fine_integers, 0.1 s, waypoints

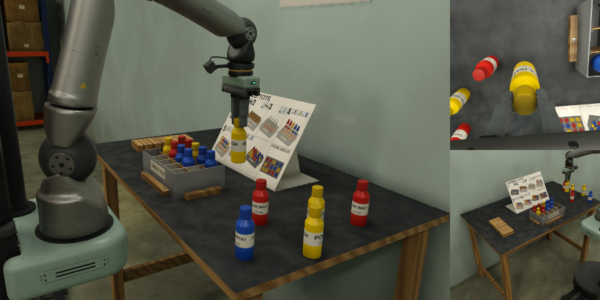R 474 3 255, 0 0 -100, 0 100 0, 26. Base. Camera -97 -867 482, 50 82 -28, 86 -52 1
47439,310,25500,48,-31411,44,2567,0,0,0

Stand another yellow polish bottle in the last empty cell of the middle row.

45561,10773,24500,78,-31381,-7,0,-1,49,0
